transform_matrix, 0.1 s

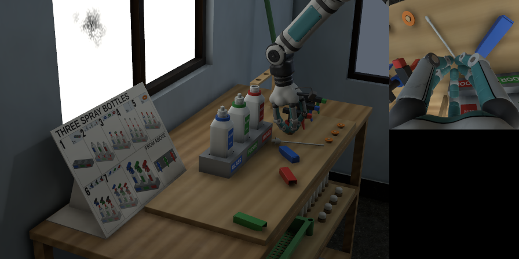R 554 -154 83, -18 -6 -98, 90 40 -19, 14, tips 0 -15 147, 14 -5 147, 9 12 146, -9 12 146, -15 -4 147. Base. Camera -51 1645 882, 43 -81 -40, -88 -47 1
matrix: -0.404 0.897 -0.182 0.554 0.915 0.400 -0.060 -0.154 0.019 -0.191 -0.981 0.083; gripper: 0.014; thumb: 0.000 -0.015 0.147; index: 0.014 -0.005 0.147; middle: 0.009 0.012 0.146; ring: -0.009 0.012 0.146; little: -0.015 -0.004 0.147
base: 0.000 0.000 0.000

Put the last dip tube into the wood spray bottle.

matrix: -0.411 0.866 -0.284 0.550 0.912 0.390 -0.128 -0.160 0.000 -0.312 -0.950 0.062; index: 0.015 -0.005 0.147; middle: 0.008 0.012 0.146; ring: -0.008 0.012 0.146
